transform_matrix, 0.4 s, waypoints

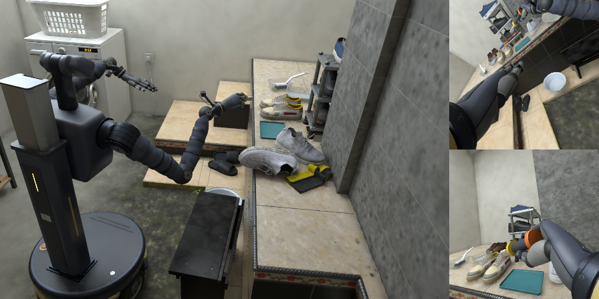R 665 -510 892, 92 -23 -31, 5 -71 70, 11, tips 16 33 124, 23 64 126, 6 54 124, -10 43 56, -22 41 51. L 605 65 817, 6 -19 -98, -32 93 -20, 30, tips 56 -104 74, 27 -144 97, 4 -153 102, -18 -145 97, -40 -123 85. Base. Camera -854 -946 1564, 81 27 -53, 35 -93 6
right matrix: 0.383 0.053 0.922 0.665 0.660 -0.714 -0.233 -0.510 0.646 0.698 -0.308 0.892; gripper: 0.011; thumb: 0.016 0.033 0.124; index: 0.023 0.064 0.126; middle: 0.006 0.054 0.124; ring: -0.010 0.043 0.056; little: -0.022 0.041 0.051
left matrix: -0.946 -0.318 0.062 0.605 -0.324 0.927 -0.189 0.065 0.002 -0.199 -0.980 0.817; gripper: 0.030; thumb: 0.056 -0.104 0.074; index: 0.027 -0.144 0.097; middle: 0.004 -0.153 0.102; ring: -0.018 -0.145 0.097; little: -0.040 -0.123 0.085
base: 0.000 0.000 0.000

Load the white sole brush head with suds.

right matrix: 0.383 0.053 0.922 0.664 0.660 -0.714 -0.233 -0.510 0.646 0.698 -0.308 0.892; gripper: 0.000; thumb: 0.021 0.064 0.109; index: 0.019 0.033 0.112; middle: 0.006 0.053 0.124; ring: -0.011 0.042 0.056
left middle: 0.004 -0.154 0.102; little: -0.040 -0.122 0.085
base: -0.002 0.000 0.012
